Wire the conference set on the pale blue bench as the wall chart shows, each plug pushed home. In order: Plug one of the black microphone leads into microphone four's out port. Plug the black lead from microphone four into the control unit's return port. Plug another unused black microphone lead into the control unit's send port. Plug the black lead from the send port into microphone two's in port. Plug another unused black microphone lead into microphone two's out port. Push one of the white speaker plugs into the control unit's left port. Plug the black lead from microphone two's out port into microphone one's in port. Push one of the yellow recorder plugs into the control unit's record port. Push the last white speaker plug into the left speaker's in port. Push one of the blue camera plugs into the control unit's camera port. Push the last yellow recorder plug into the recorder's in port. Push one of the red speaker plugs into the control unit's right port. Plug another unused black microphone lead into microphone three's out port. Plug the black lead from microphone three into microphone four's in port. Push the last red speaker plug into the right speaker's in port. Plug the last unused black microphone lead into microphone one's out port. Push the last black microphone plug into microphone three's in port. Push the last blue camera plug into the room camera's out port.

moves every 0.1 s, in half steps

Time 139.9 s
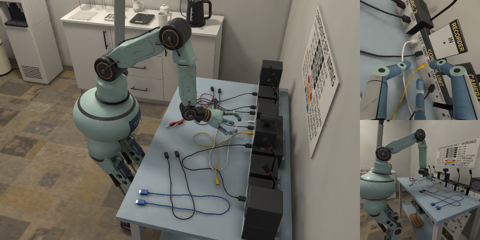C539 R566736537588544517537457418046t500469647i527516647m474515647e497623537

R477496499499454506500
R477496499499456506500
R478496501496456505500
R481498501496454505500
R478498501496452505500
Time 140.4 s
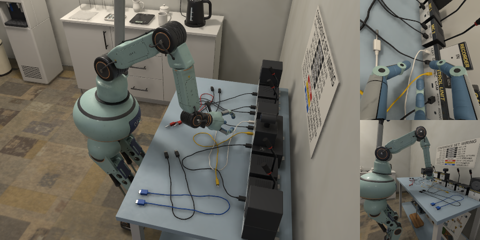C539 R560735538572549550569458442046t500469647i527516647m474515647e492622527

R477498499496450505500
R477498502495448503500
R475500503495448503500
R474502504495446503500
R474504504494448502500
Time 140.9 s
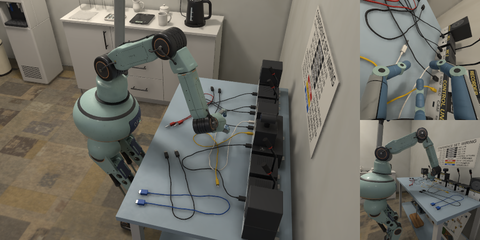C539 R552735540539554575589458484046t500469647i527516647m474515647e492626523

R475506506494456502500
R477510509497462502500
R481512511498472501500
R485516513497484500500
R489516513497492500500
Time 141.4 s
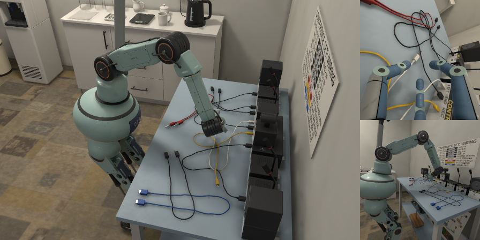C539 R546738543518557580591459509046t500469647i527516647m474515647e494631523

R494514509
R499510506
hold
R500502500
hold
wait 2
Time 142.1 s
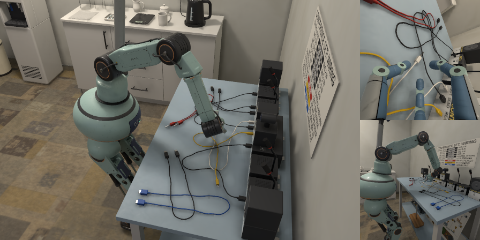C539 R545740544518557580591459509046t500469647i527516647m474515647e495632523

R503500510t500504499i497498499m503498499
R505500521t500508497i492495497m508495497
R508500529500498500500t500505500i496498500m504498500
R511504536500496500500t500504501i497499501m503498501
R514516547500494500500t500502501i499499501m501499501
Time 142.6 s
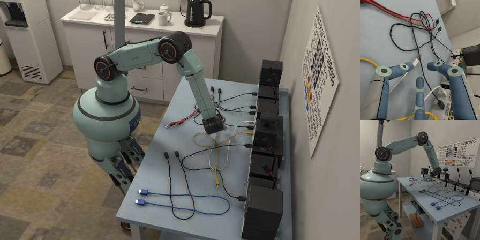C539 R547740550516557580591459511035t500475646i522513646m478513646e497632526

R516526553500492500500t500505500i497498500m503498500
R510532535i496498500m504498500
R504532512500498500500i496498500
R500528500500498500500i498499499m502499499
R500520500t500507498i493496497m508496497
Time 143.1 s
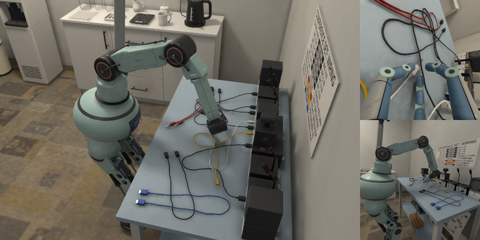C539 R549748558513557581590459515025t500480646i518511646m482510646e502638529

R500514500t500502499i497498499m503498499
R500512500t500506497i493496497m508496497
R500512500t500496501i503501502m496502502
R500514500t500496502i503502502
R500510500t500495503m493502503
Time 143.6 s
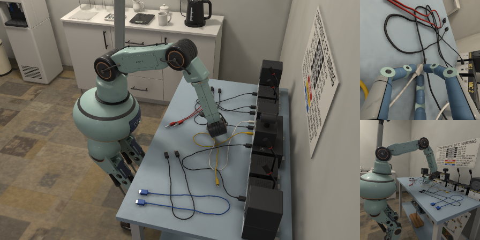C539 R549752558512557581590459515019t500483645i515509645m486509645e503641529

R500508500t500501502i498499501m501498501
Rt500502501
Rt500502501i496498500m502497500
Rt500497501i496498500m498499500
Rt500501500i497498498m502496498
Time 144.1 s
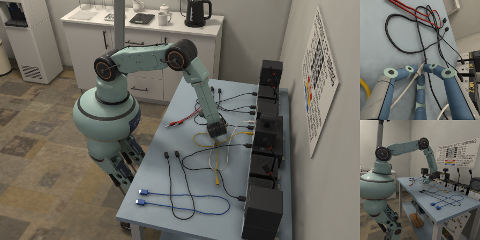C539 R549752557512557581590459515014t500487645i513508646m487510646e503641528

Rt500506497i491494494m510491494
Rt500511494i485491490m516488490
Rt500512494i486492491m517487489
Ri490494494
Rm515487490
Ri490495494
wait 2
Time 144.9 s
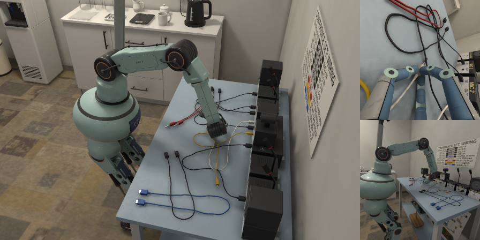C539 R549752558513557581590459515007t500488645i507504642m489510645e503641528

R498498484500502500500t500510495i491495495m513487491
R496488466500504500500t500509495i492496495
R493466453500510500500t500509496i493497496m512488492
R494448460500520500500t500504498i500501500m506491496
R507442510500530500500i501501501
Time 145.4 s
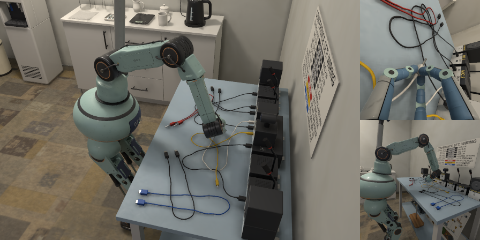C539 R548744549522557579591459504007t500487645i505503642m488509646e498635525

R522448565502536499500t500506497i500501500m508490494
R532466593502540499500t500510495i496498498m512488492
R532484593502540499500t500512494i494497496m513488491
R527492586502538499500t500514493i492495495m515486489
R524496579502536499500t500515492i491494494m517485488
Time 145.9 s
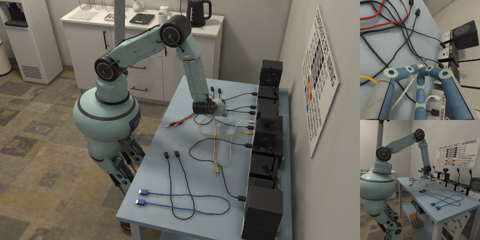C539 R557737572549555567586458471006t500487645i504503641m489509646e497622540

R522498573502534499500t500516491i490494493m518484486
R522498568502534499500i491494494
R522500565502532499500
R523500563502532499500
R521500561499532498500
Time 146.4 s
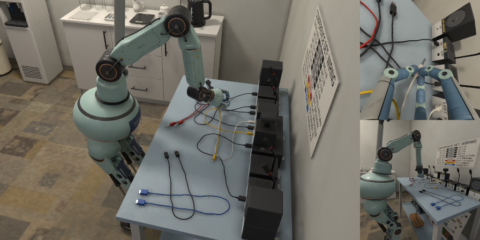C539 R564737590568554550573459445005t500487645i504502641m489509646e499619558

R520500562499530498500
R523500563500530497500
R523500563500532497500
R524500564500532497500
R527500565499532498500t499516491i493494495m518483486
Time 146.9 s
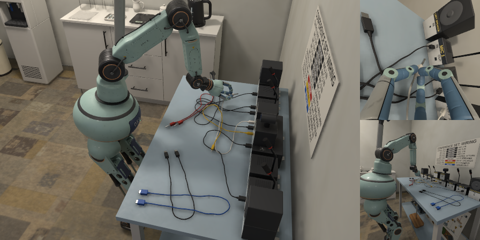C539 R570737607580553528554458427005t500488645i504502641m489509646e499619578

R528502566499532498500
R528502566500532497500
R531502567500532497500
R533502567499530498500
R537502569499530498500
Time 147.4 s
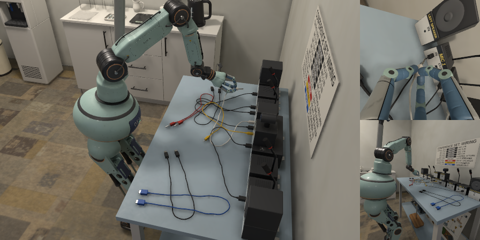C539 R578738624585552504530458415005t500487645i504502641m489509646e497624598

R541504571500530497500
R545508573500528497500t499516491m517482486
R551508572499528498500
R551510562499524498500
R547512545500516497500t499517490i494495495
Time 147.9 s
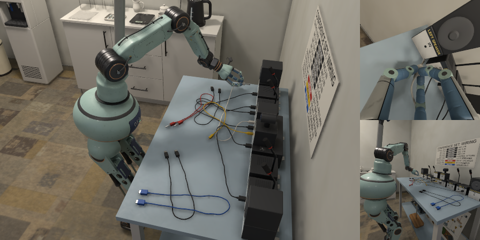C539 R591740641584552483508457410005t500487645i504502641m489508646e497639614

R543510529500510497500
R538510515499506498500
R527508507t499514492i498497498m515483488
R518506502t499512494i502499501m512485491
R512504499502500499500t499512493m512485490
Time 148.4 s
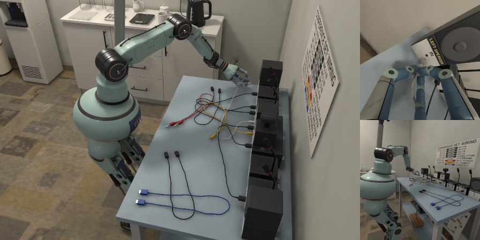C539 R598743644584551480504457410006t500487645i505502642m488509646e499649617

R506502498t499512493
Rt499512493
hold
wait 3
Rt499512493i500501500m512484489
Rt499512493
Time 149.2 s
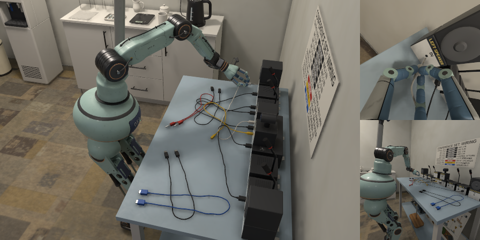C539 R599743644584551480504457410006t500487645i506502642m489509646e499649617

Rt499512493
Rt499512494
hold
hold
Rt499512494
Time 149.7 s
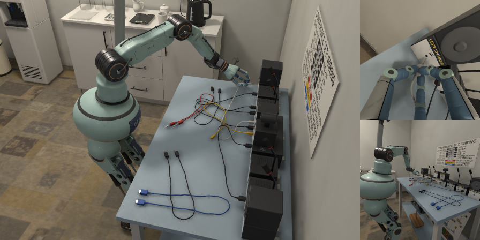C539 R599743644584551480504457410006t500487645i506503642m489509645e499649617

Rt499513494
Rt499513494m512483490
Rt499513493
hold
Rt499513493
